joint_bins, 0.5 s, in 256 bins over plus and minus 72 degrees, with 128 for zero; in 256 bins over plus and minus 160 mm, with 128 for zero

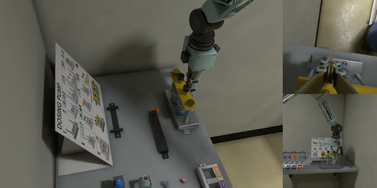R joints 73 44 101 0 35 -73, 262 -753 85, 0 0 -100, -1 100 0, 0. Torso joints 167. Base. Camera 658 -42 885, -18 -66 -73, -98 22 4

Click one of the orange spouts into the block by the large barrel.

128 129 128 128 127 128 0 128 128 128 128
